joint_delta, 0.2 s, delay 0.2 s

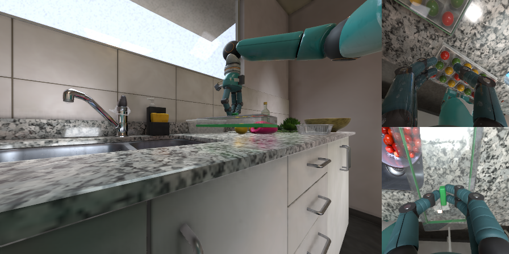R joints 128 102 -81 92 107 -104 103, 478 -454 265, 1 0 -100, 11 -99 0, 7, tips 0 -17 145, 12 7 147, -12 7 146. L joints 138 113 -87 105 -71 107 -38, 409 454 270, 0 0 -100, 48 -88 0, 31, tips 0 24 146, 12 -23 147, -12 -23 146. Torso joints 350. Base. Head -34 0. Camera 165 -51 213, 83 -56 0, -56 -83 0

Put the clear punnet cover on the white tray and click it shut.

R521462526647550514546493t500512495i500490496m500492497 L501500501499500501500499t500499500i500500500m500500500 E500500
